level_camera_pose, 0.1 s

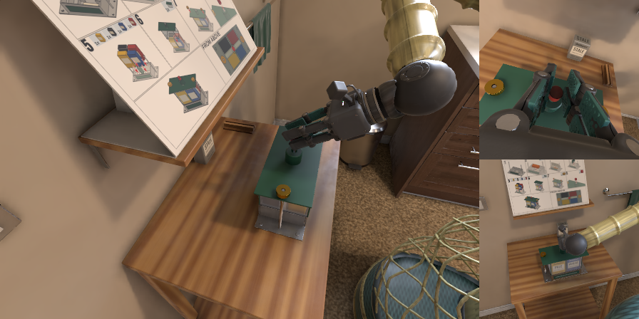R 104 349 414, -76 59 27, 34 1 94, 21. Camera 581, -5 71 70, 100 7 0
R526587353424559527534501594021

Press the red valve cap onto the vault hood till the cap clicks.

R526589353424559527534501594012
